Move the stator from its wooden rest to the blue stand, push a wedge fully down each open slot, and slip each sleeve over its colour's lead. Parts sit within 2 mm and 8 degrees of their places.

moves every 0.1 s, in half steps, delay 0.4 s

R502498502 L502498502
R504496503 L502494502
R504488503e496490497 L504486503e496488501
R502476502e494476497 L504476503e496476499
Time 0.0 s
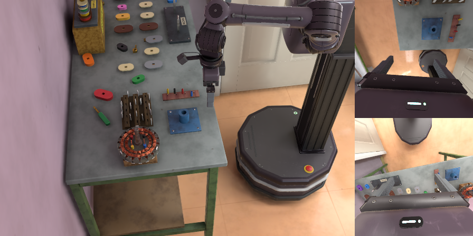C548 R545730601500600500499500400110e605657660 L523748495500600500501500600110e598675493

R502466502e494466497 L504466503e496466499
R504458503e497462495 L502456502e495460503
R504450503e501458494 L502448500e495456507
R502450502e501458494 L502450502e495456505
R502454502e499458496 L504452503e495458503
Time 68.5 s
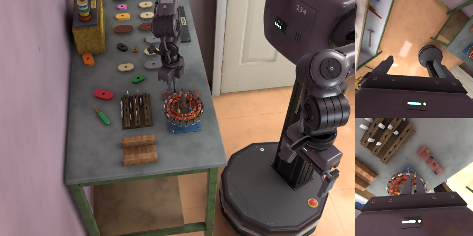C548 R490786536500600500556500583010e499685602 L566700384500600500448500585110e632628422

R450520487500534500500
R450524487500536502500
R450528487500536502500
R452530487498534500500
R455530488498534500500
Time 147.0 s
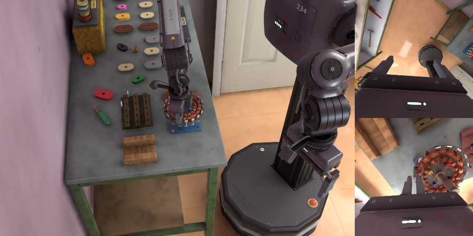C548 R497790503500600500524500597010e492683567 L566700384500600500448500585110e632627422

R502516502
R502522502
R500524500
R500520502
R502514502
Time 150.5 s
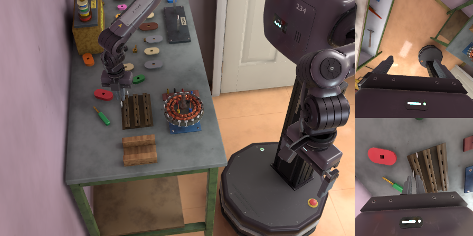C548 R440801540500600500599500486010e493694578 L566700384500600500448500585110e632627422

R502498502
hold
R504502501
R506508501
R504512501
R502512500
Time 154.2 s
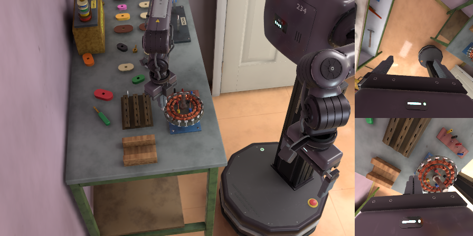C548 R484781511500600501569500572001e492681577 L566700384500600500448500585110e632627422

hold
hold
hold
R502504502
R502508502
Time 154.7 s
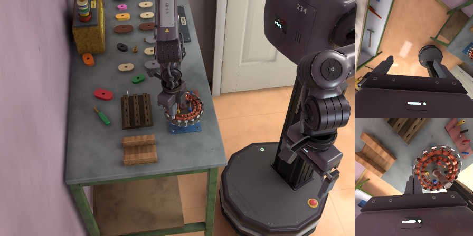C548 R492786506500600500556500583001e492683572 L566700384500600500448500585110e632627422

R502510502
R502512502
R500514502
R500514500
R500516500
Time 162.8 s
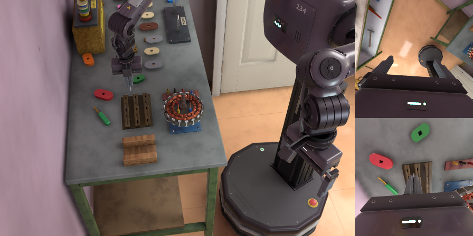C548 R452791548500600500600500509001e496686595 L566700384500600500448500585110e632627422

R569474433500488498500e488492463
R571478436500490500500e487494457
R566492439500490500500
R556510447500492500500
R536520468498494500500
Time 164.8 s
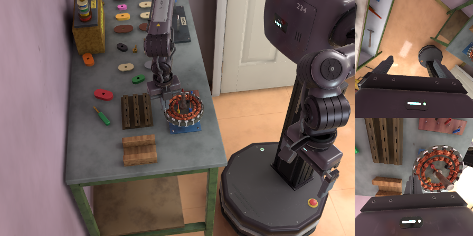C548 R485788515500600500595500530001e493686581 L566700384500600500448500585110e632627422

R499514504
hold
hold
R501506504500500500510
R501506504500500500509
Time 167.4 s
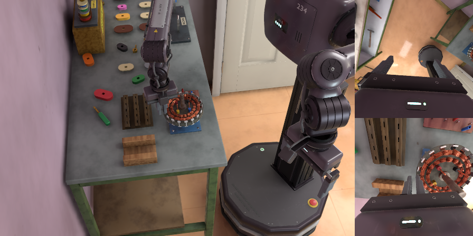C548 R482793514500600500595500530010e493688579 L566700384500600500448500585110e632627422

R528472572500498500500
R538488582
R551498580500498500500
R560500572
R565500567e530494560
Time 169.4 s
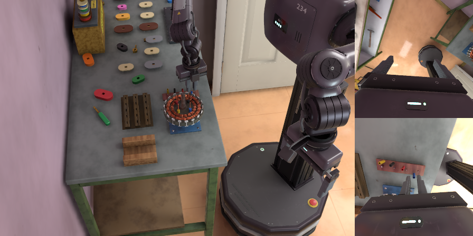C548 R510804552500600500594500534016e506690613 L566700384500600500448500585110e632627422

hold
R502502500
hold
R502498502500500502490
hold
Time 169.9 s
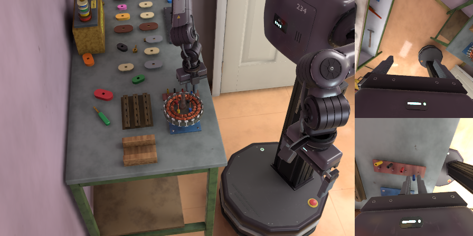C548 R510808552500600500594500534016e505692611 L566700384500600500448500585110e632627422

hold
R502500500
hold
hold
R500492500
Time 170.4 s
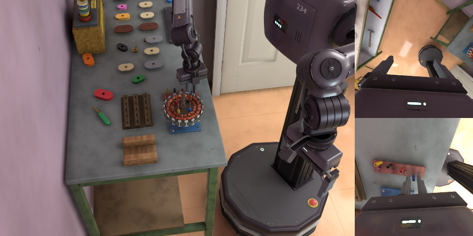C548 R510808552500600500594500534015e505692612 L566700384500600500448500585110e632627422

R500480500500500500497
R502460502e503478509
R502436502e509472518
R502418498500498500500
R503410494500496500500
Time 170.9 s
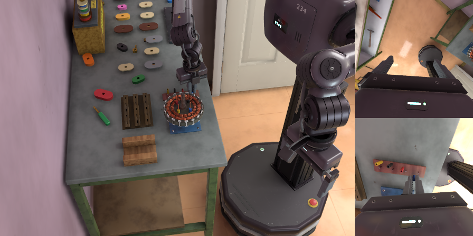C548 R510806552500600500594500534007e506692612 L566700384500600500448500585110e632627422

R502416476500494500500
R503430450
R505444428502496498500
R504454419502496498500e445480413
R505468414500496500500e452482406
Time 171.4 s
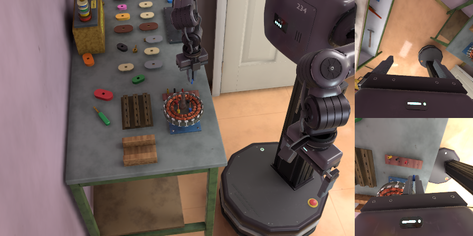C548 R510786551499600499593501536007e509685618 L566700384500600500448500585110e632627422

R508484410500494500500e456478396 Le494500499
R503496417e466478396
R489500427e478490417
R483506450498498500500
R483516483
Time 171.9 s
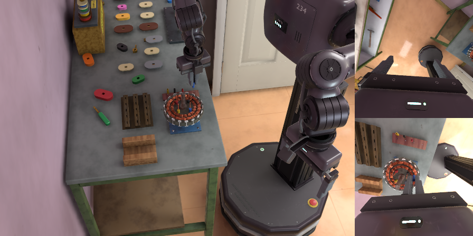C548 R512774527500600500591500540007e496679593 L566700384500600500448500585110e632627422

R487516502
R495506507500500502500
hold
hold
hold
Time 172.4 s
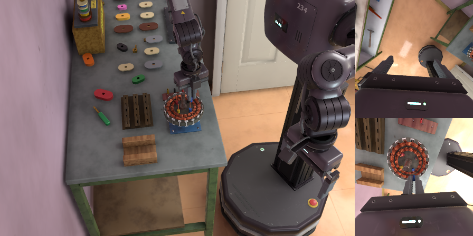C548 R508776515501600500591499542007e493679582 L566700384500600500448500585110e632626421

R500502500
R500506500
R502510502
R501512504
R502516502
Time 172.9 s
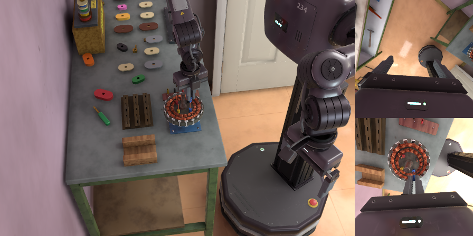C548 R508776516500600500591500542007e493679582 L566700384500600500448500585110e632626421

R502522502
R500526500
R502526502
R502520502498500500500
R502512500
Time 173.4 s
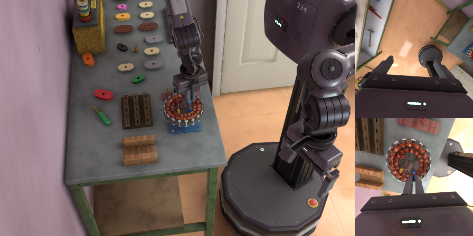C548 R508780516500600501591500542007e493681581 L566700384500600500448500585110e632626421

hold
R502500502
hold
hold
hold
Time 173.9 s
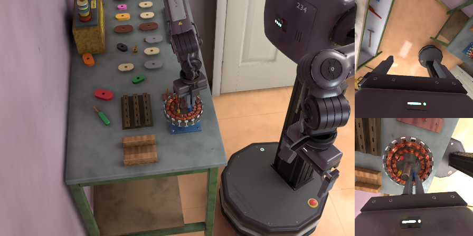C548 R508786516500600500591500542007e493684580 L566700384500600500448500585110e632626421

hold
hold
R502500502
hold
hold
R502500502500500500509
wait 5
R500492502
R500480502
R508468510
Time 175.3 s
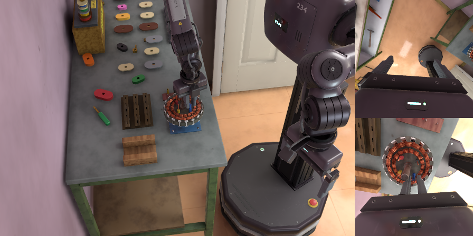C548 R508786516500600500591500542016e493684580 L566700384500600500448500585110e632626421

R525462521
R523468543
R503484572
R486496591e528492590
R477500595e538492594
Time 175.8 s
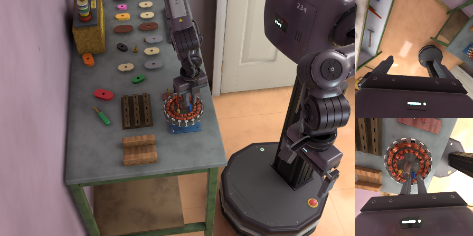C548 R508782516500600500591500542016e493682582 L566700384500600500448500585110e632626421

R474512589
R476534577
R480556567
R484570556
R486574546
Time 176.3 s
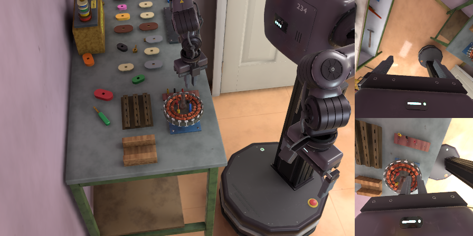C548 R507778538500600500591500542016e502680608 L566700384500600500448500585110e632627422

R489572539
R493558525
R500540512
R502522502
hold
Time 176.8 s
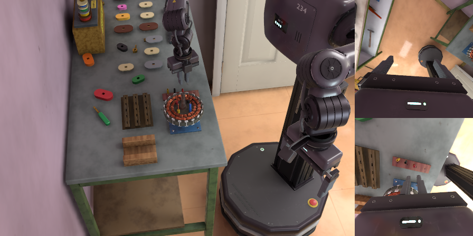C548 R501796554500600500591500542016e508686616 L566700384500600500448500585110e632627422

hold
hold
hold
hold
hold
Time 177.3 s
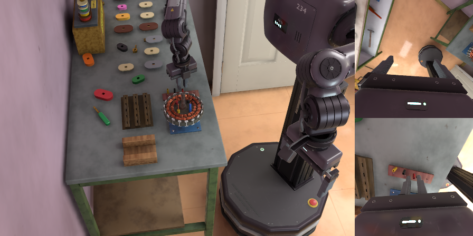C548 R501804556500600500591500542016e507688615 L566700384500600500448500585110e632627422

hold
hold
R502506498
R502514498
R502518500
R502516500
R502510500
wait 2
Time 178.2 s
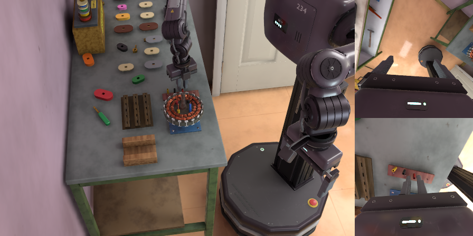C548 R501805556500600500591500542016e506688614 L566700384500600500448500585110e632627422

R502498502500500500491
hold
R502498500
hold
R502498500500500500497
hold
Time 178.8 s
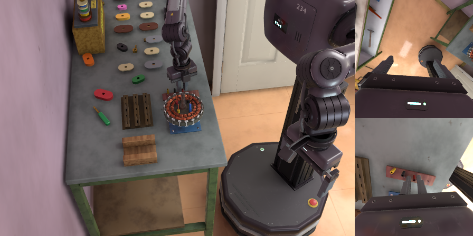C548 R501808556500600500591500542016e506689613 L566700384500600500448500585110e632627422

hold
R502486500
R502470500
R500444502
R502422500
R501412494
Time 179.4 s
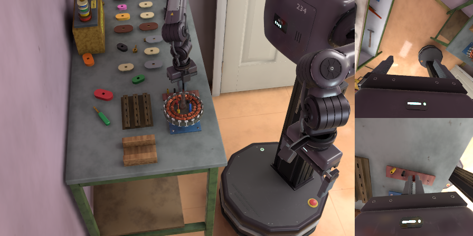C548 R501807556500600500591500542007e506689613 L566700384500600500448500585110e632627422

R499412484
R493424458
R488440433
R486452418
R485460416
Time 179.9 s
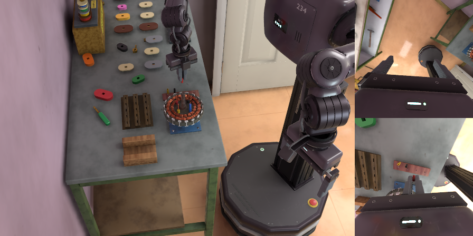C548 R501788555500600500591500542007e510685619 L566700384500600500448500585110e632627422

R486478418e456486419
R489496427
R495508450
R498514475
R499510492
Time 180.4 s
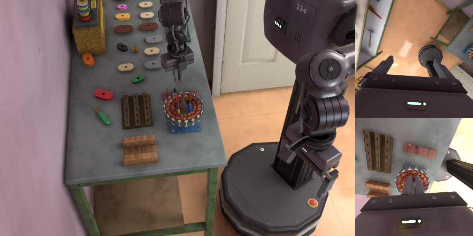C548 R497774535500600500591500542007e501681606 L566700384500600500448500585110e632627422

hold
hold
hold
hold
hold
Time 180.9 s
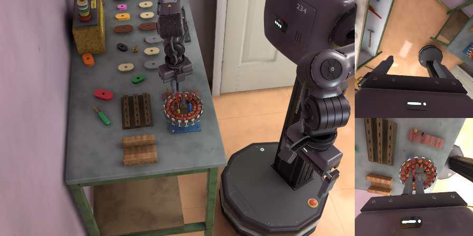C548 R495776525500600500591500542007e496681593 L566700384500600500448500585110e632627422

R499502504
R499506504
R501510504
R502512502
R502516502
R502520502
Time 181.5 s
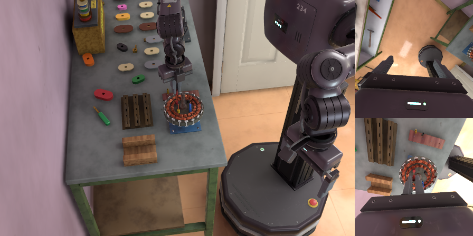C548 R495777525500600500591500542007e496681594 L566700384500600500448500585110e632627422

R502526502
R500528500
R502520500
R502510502
hold
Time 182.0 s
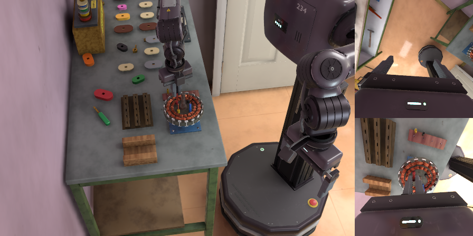C548 R495783526500600500591500542007e495684593 L566700384500600500448500585110e632627422

R502500502
hold
hold
hold
R502498500500500500509
hold
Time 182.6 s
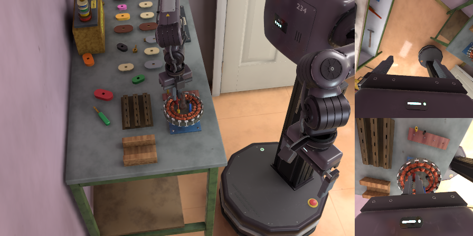C548 R495786526500600500591500542007e495685592 L566700384500600500448500585110e632627422

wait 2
R502498502
R502486502
R499474506
R493466525500502500500
R489464549500506500500
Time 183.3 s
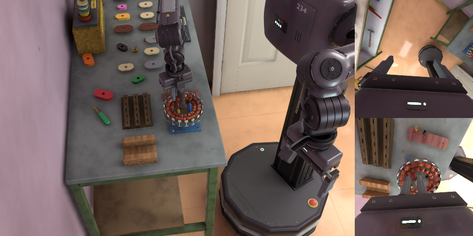C548 R495786525500600500591500542016e495685592 L566700384500600500448500585110e632627422

R484478568500516500500e524484559
R480500580500526500500
R479530573500532500500
R483556562500532500500
R484566556500532500500
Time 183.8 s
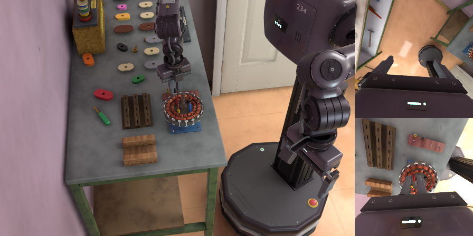C548 R494779531500600500592500540016e498682599 L566700384500600500448500585110e632627422

R486566552500532500500
R490564545500530502500
R492558533500526502500
R497544518500518500500
R501528506500510500500
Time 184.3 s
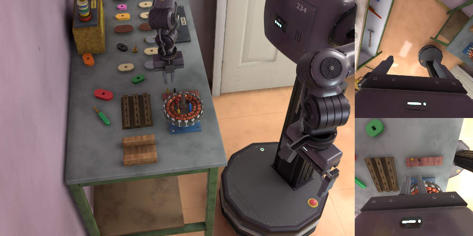C548 R488791551501600500600499509016e506685613 L566700384500600500448500585110e632627422

R502514500
hold
hold
hold
R502504500
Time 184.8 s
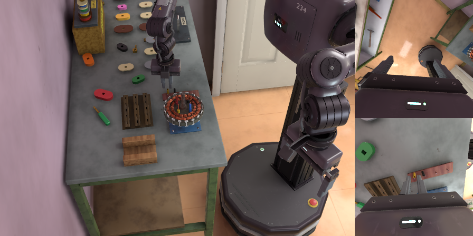C548 R486804557500600500600500491016e506689613 L566700384500600500448500585110e632627422

R502512500
R504518501
R504518499e490502486
R502510500
hold
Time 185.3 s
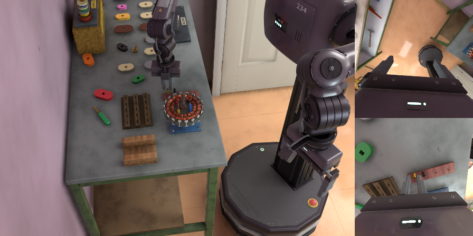C548 R486805557500600500600500491016e506689612 L566700384500600500448500585110e632627422

hold
R502498500500500502490
hold
hold
hold
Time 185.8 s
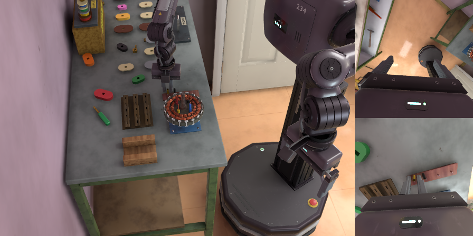C548 R486808557500600500600500491016e504690611 L566700384500600500448500585110e632627422

hold
hold
R502496502
R502484502500500500497
R502468500
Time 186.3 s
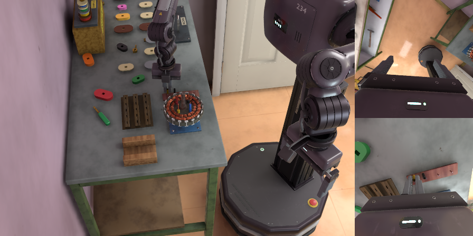C548 R486808556499600500600501491007e505690611 L566700384500600500448500585110e632627422

R502442498500502500500
R502418498500504500500
R504408491500504500500
R505410474500504498500
R508426445500504498500
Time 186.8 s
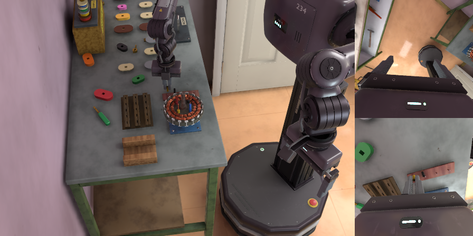C548 R486803557500600500600500491007e506689612 L566700384500600500448500585110e632627422

R513446419500504500500e457482444
R514456409502504500500
R513462407502504500500
R515476403500504500500
R518490402498504500500
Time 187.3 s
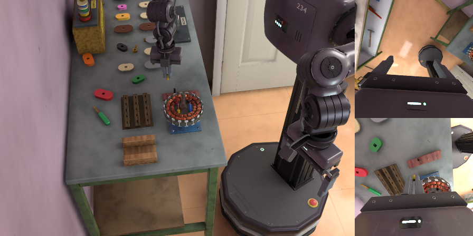C548 R487780548500600499599500487007e507683615 L566700385500600500448500585110e632627422

R528498414e472488410 Le496500499
R534502433500502500500e479484423
R528510467e492498454
R519518495
R509510508
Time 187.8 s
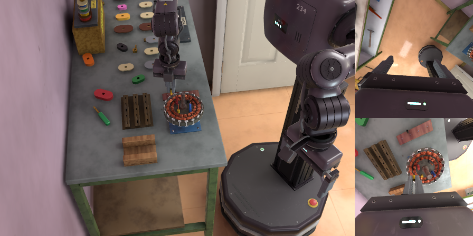C548 R491774520500600500599500483007e495681593 L566700384500600500448500585110e632627422

hold
R501500504
hold
hold
hold
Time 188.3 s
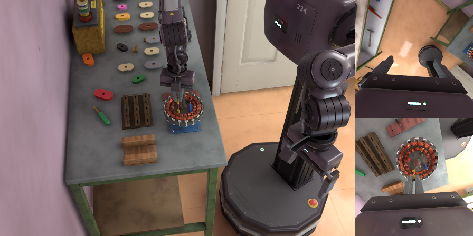C548 R497776514500600500598500482007e493680582 L566700384500600500448500585110e632627422

R502502502
R502506502
R500510502
R500512502
R502516502
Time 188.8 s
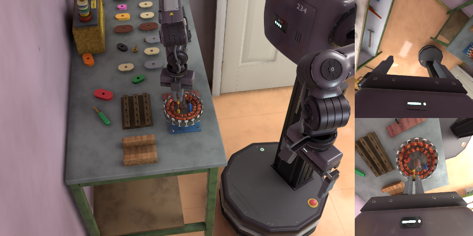C548 R497776514500600500598500482007e493680582 L566700384500600500448500585110e632627422

R502522502
R502526502
R502526502
R500520502
R502512502
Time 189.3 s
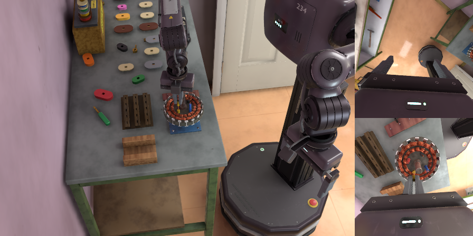C548 R497780514500600500598500482007e493682582 L566700384500600500448500585110e632627422

hold
hold
hold
hold
hold
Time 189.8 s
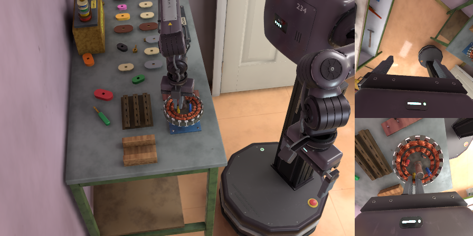C548 R497786514500600500598500482007e493685581 L566700384500600500448500585110e632627422

hold
hold
R501500504500500500509
hold
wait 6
R500492500
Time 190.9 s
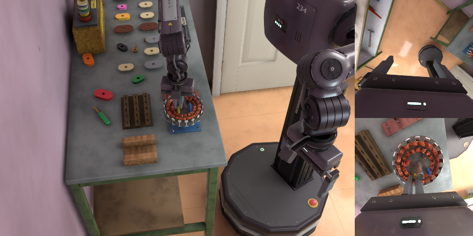C548 R497786515500600500598500482007e493685581 L566700384500600500448500585110e632627422

R500478500
R493466507
R477460516
R471468537e505478538
R481486572e515486566
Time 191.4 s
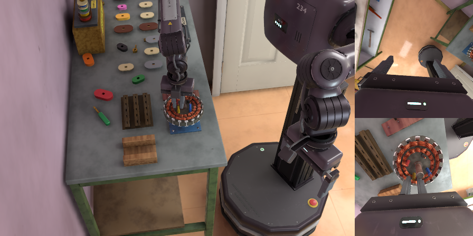C548 R497785514500600500598500482016e493684581 L566700384500600500448500585110e632627422

R493496594e526492582
R502500600
R508514593
R507538583
R506556570
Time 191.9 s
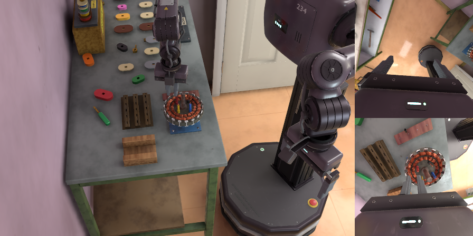C548 R491778528500600500598500482016e497679596 L566700384500600500448500585110e632627422

R503568564
R503572553
R504572545
R505558531
R503538515
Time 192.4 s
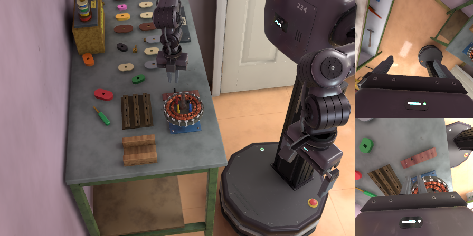C548 R492789550500600500598500482016e506683613 L566700384500600500448500585110e632627422

R502520502
R502508498
hold
hold
hold
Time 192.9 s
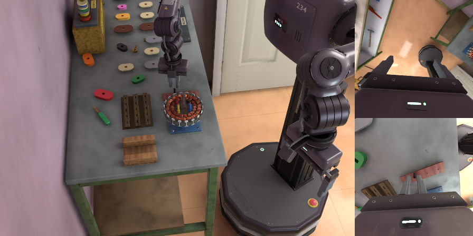C548 R493803557500600500598500482016e507687614 L566700384500600500448500585110e632627422

hold
R502506500e500512500 Le489508504
R502512498e496512497
R502516500
R500516500
R504512501
hold
